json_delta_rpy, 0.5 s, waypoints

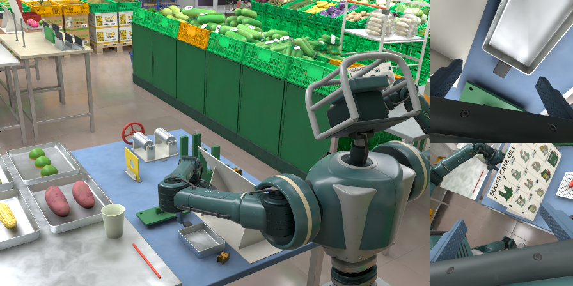R 265 -220 1322, 47 63 -62, 58 -75 -33, 110. L 581 152 951, 12 -14 -98, -24 96 -17, 110. Base. Camera -675 911 1861, 76 -51 -40, -55 -84 3

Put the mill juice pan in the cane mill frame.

{"right": {"position": {"x": -0.2, "y": 0.2, "z": 0.3}}, "left": {"position": {"x": 16.8, "y": 4.5, "z": -19.5}, "rotation": {"roll": 10.6, "pitch": -3.3, "yaw": -13.6}}, "base": {"forward": -0.2, "left": 0.1, "turn_left": 0.0}}
